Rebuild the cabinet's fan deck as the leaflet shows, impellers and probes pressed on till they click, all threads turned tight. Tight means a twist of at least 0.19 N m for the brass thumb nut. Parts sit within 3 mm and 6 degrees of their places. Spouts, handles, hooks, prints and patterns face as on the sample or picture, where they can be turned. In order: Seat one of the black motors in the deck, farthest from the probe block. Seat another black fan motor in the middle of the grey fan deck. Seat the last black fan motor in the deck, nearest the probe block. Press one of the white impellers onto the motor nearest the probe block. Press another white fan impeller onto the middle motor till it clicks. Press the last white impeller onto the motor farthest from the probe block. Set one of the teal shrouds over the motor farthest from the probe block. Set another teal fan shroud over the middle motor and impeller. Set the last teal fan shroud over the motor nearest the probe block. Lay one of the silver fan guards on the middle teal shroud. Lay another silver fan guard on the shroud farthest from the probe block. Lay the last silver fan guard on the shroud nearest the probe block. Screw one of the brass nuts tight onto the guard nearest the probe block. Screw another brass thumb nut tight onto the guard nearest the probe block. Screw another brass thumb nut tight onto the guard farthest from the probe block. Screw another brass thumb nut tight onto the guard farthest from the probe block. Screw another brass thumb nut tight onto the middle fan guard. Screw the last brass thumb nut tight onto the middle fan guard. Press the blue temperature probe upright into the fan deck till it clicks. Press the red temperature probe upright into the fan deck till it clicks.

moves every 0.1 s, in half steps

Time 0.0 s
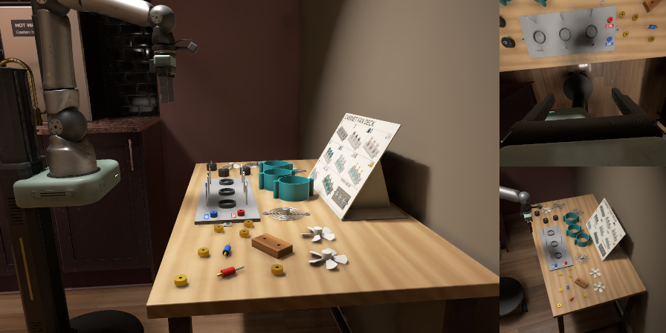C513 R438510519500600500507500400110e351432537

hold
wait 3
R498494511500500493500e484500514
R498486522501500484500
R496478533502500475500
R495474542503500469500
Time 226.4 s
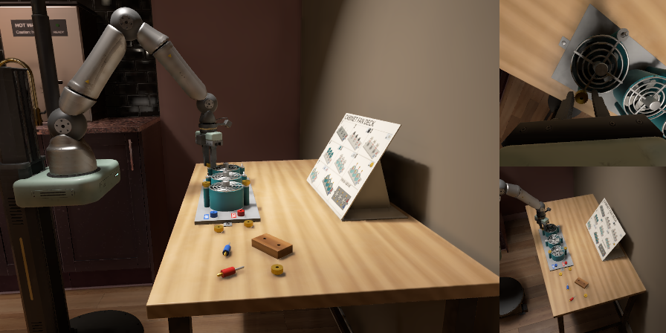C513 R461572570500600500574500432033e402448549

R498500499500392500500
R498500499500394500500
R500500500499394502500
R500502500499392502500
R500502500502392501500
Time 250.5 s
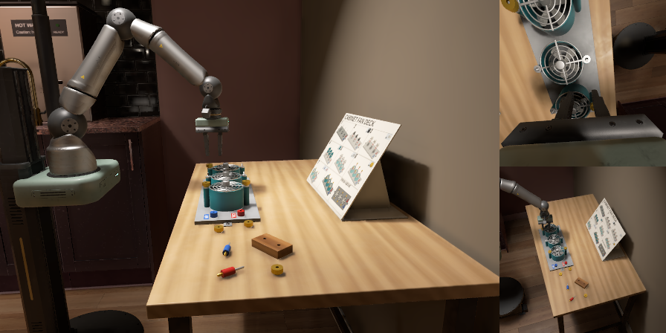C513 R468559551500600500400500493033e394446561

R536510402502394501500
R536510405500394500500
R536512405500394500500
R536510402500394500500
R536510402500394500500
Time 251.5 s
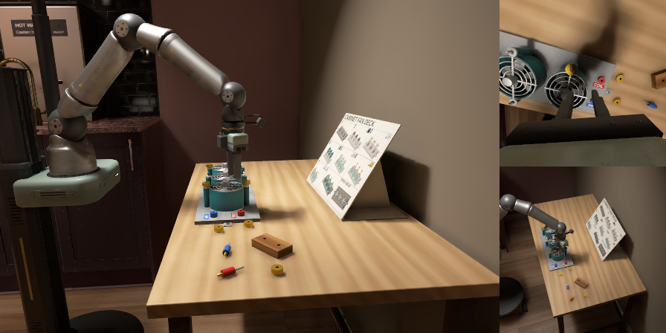C513 R488564497499600500550501414033e413458522

R536512405498394499500
R536520405501394498500
R534530408500400500500
R526558429498424499500
R518580457499450497500
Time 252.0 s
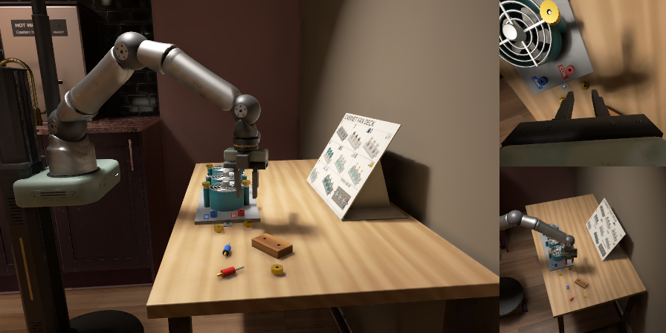C513 R497575474499600500598501482033e420474502

R507574481501476498500
R502552494500492500500
R501526503
hold
hold
hold
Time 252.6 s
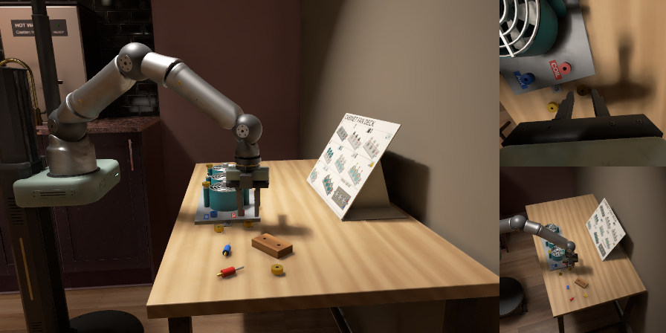C513 R497584473500600500599500489033e423481498

hold
R500514500500502500500
R500530500
R500532500500502500500
R497526501
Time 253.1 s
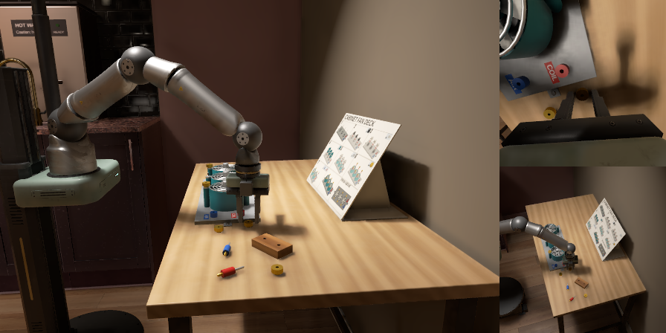C513 R497589473500600500599500488033e424484498

R497516501
R500508500
hold
hold
R500500500500500500467
hold
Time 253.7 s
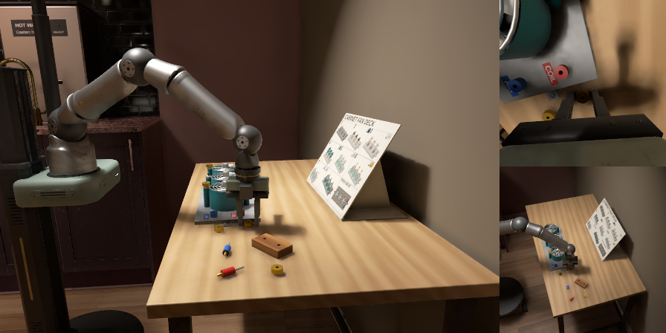C513 R497591473500600500599500487033e425485498

hold
hold
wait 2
R500476500
R500446500
R499416502e481454519
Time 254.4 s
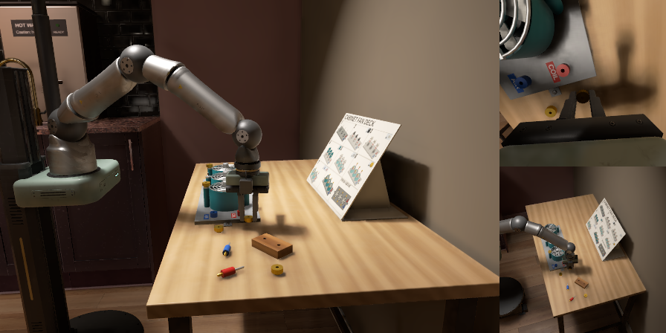C513 R497588473500600500599500487023e423481498

R499402509500494500500e477448521
R499410539500474500500
R496432571500454500500
R495462594500438500500
R495486606500430500500
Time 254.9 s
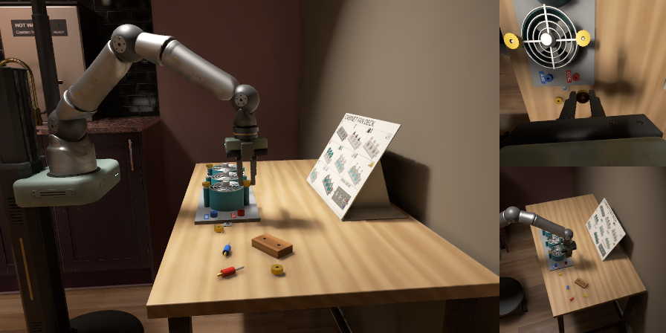C513 R496566487500600500598500519023e417468506

R495498610500428500500
R494500612500428500500
R495500610500426500500
R495500610502426501500
R495500610502428501500
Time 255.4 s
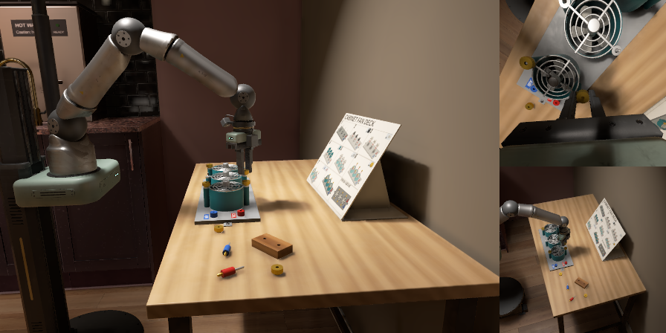C513 R494565517500600500562500578023e415463513

R494500612500428500500
R494500612500426500500
R494500612500426500500
R495502610500428500500
R495500610502428501500
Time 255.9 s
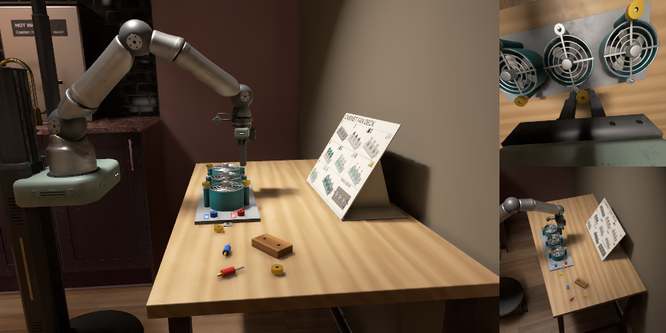C513 R493566548500600500496500600023e418463521

R493502609502428501500
R494506603500432500500e526530512
R496510578501450498500e529538492
R498514544503470499500e526538481
R500510519500486500500e518528483
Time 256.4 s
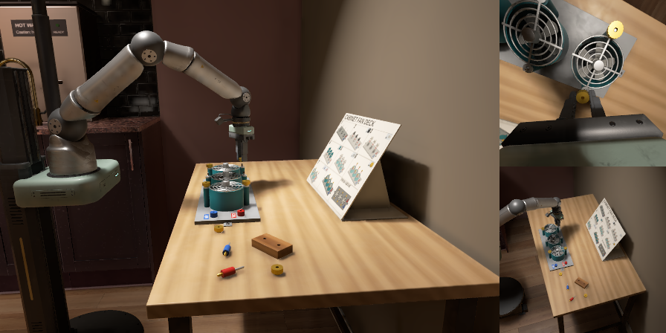C513 R491568571500600500446500584023e425471523

R500506507500496500500e510516488
Re503506492
hold
R500502500
hold
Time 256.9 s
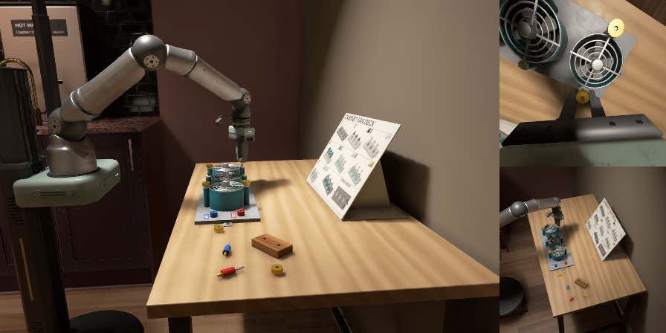C513 R491569572500600500444500583023e426473521

R500500500
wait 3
R498502499
R497506498
R498508499
R500510500
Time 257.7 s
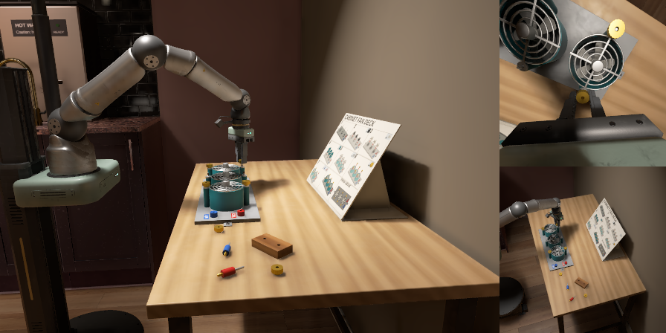C513 R491570572500600500444500583023e426473521

R500510500
R500510500
R500508500
hold
hold
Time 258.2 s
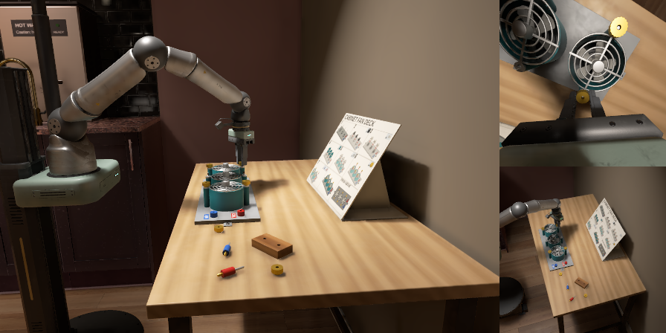C513 R491571572500600500444500583023e427474521

R500504500500546500500
R500504500500592500500
R500504500499606502500
R500504500499608502500
R500504500500608500500
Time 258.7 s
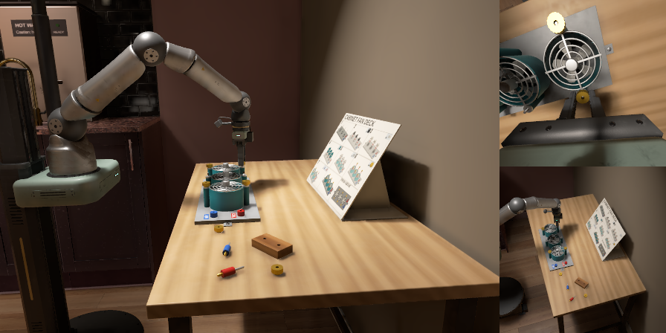C513 R491571572500600500525500597023e425470527

R500504500500608500500
R501504498499610502500
R501504498499610502500
R501504498500610500500
R499504497500610500500
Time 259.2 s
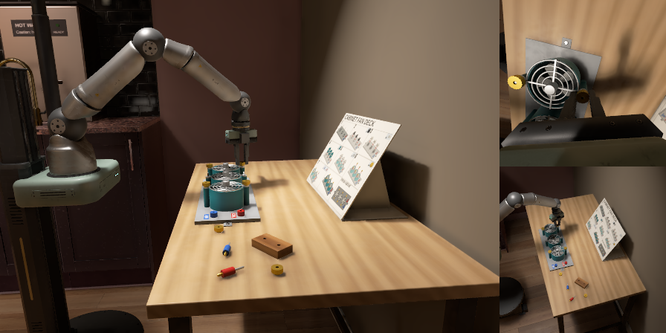C513 R491571572500600501596500528023e422466536

R499504497499608502500
R499504497499608502500
R498504499499610502500
R498504499499610502500
R498504499500608500500
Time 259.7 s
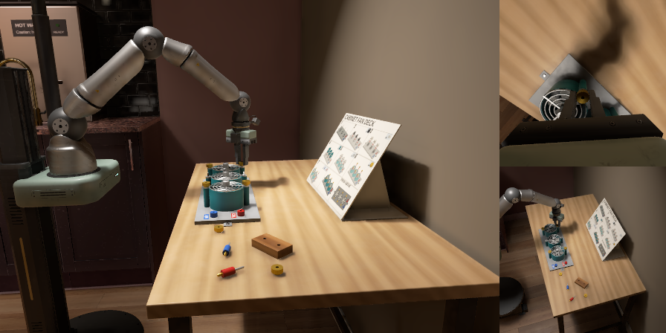C513 R491571572500600500574500433023e420463546

R498504499500610500500
R498504499501610503500
R498504499502610501500
R498504499500608500500
R498504499502608501500
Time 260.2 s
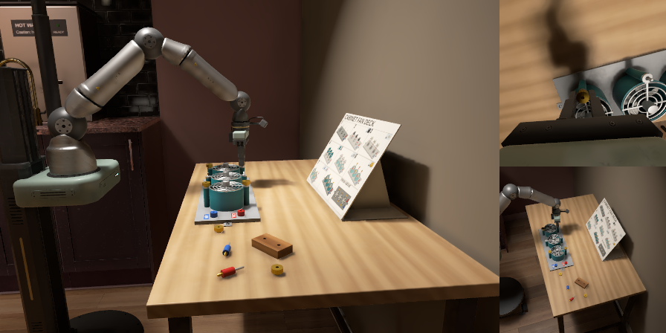C513 R491572572501600500480500402023e417463555

R498504499502610501500
R498504499500610500500
R498504499500608500500
R498504499502608501500
R498504499500610500500
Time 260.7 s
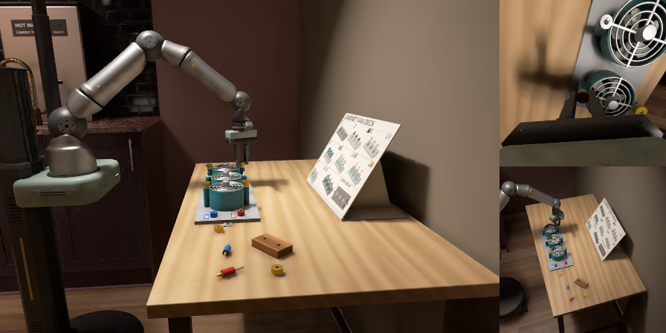C513 R491572572500600500410500457023e415464564

R498504499500610500500
R500504500500608500500
R500504500500610500500
R500504500500610500500
R500504500500608500500
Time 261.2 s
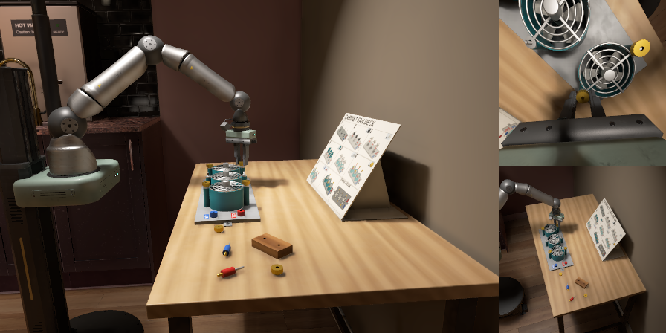C513 R491572572500600500423500564023e413466574

R500504500500608500500
R500504500500608500500
R500504500500604500500
R498506499500598500510e495526542
R500506500500568500500e495528542
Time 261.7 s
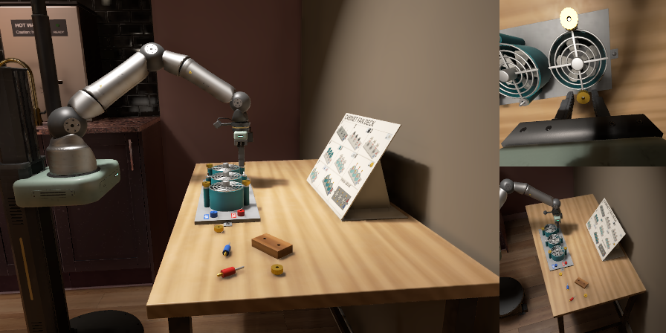C513 R491572572500600500500500600033e412471583

hold
R501498498500472500500
R501498498500424500500
R501500498500398500500
R500500500500392500500
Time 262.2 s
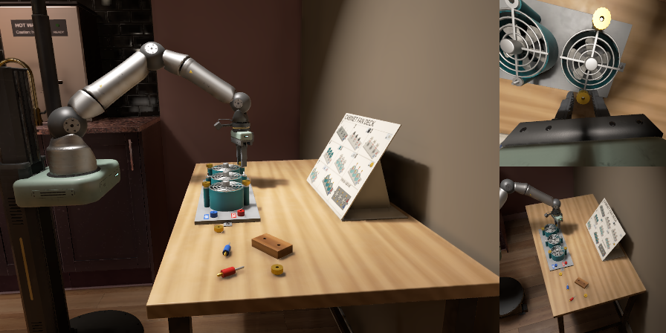C513 R491572572500600500455500589033e412470582

R500498500500394500500
R500498500500392500500
R500500500500392500500
R500500500500392500500
R500500500500392500500
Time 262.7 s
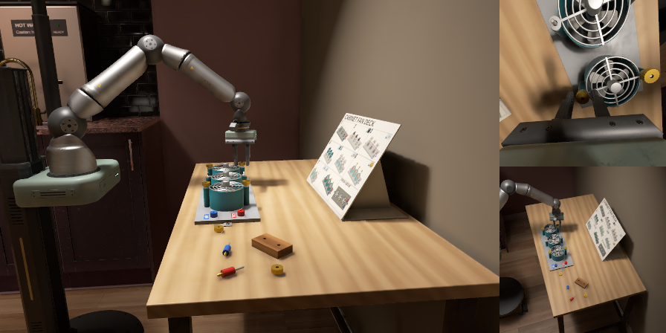C513 R491572572500600500400501507033e414466572

R500500500500392500500
R502500501502394501500
R502500501500394500500
R500500500500392500500
R499500502500392500500
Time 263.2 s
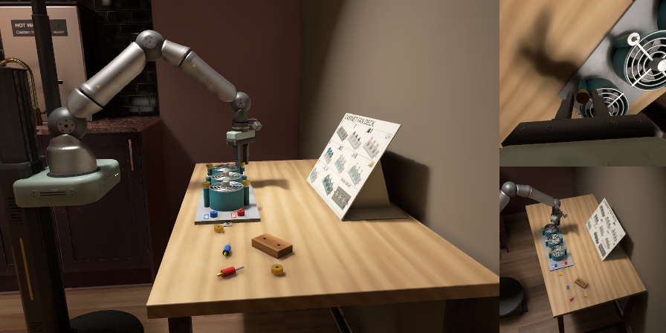C513 R491572572500600500442500418033e416463563

R500500500500394500500
R500500500500392500500
R500500500500392500500
R501500498500394500500
R500500500500394500500
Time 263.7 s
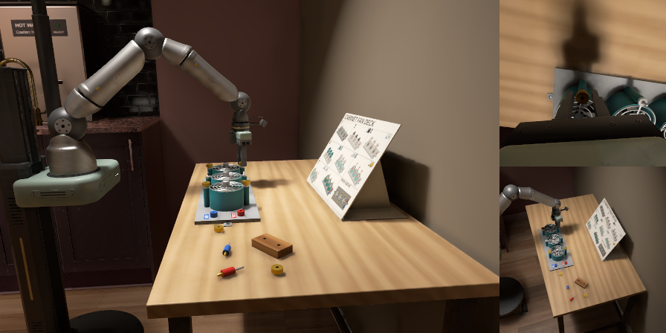C513 R491572572500600501540500408033e418463553

R500500500499392502500
R500500500500392500500e506504475
R500500500500392500500
R500500500500394500500
R500500500500394500500
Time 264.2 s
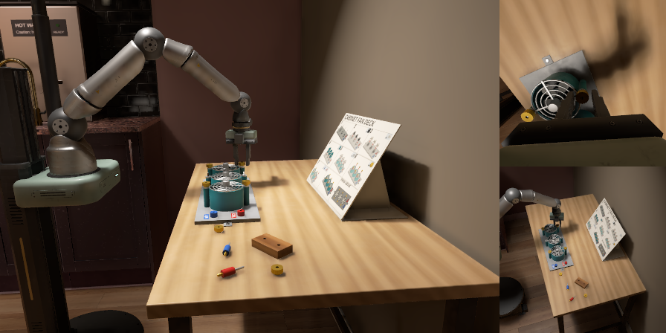C513 R491572572500600500599500487033e420464545

R500500500500392500500
R500500500500392500500
R500500500500392500500
R500500500500394500500
R500500500500394500500
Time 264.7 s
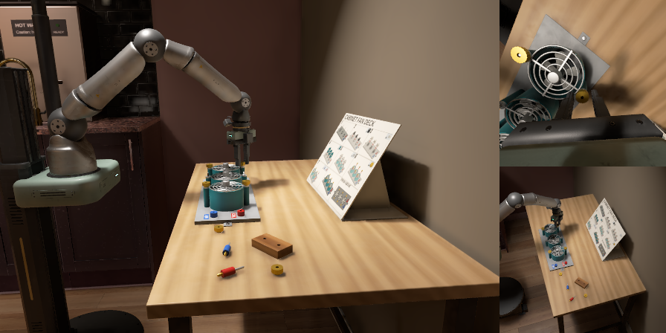C513 R491572572500600500562500578033e423466536

R500500500500392500500
R500500500500392500500
R500500500500394500500
R500502500500394500500
R500500500502394501500
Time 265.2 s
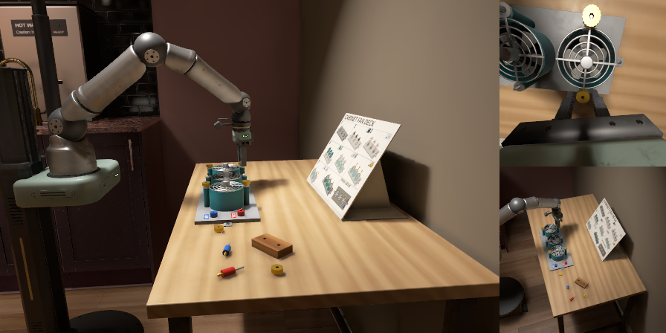C513 R491572572500600500465500594033e425470528

R500500500502426501500e510520466
R500500500500470500500
hold
R500500500500500500467
hold
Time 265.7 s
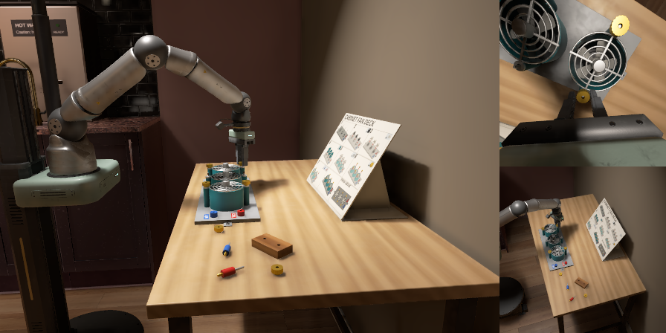C513 R491572572500600500444500583024e426473523

R500500500
hold
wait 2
R501500498500546500500
R501500498500592500500
R501500498500608500500
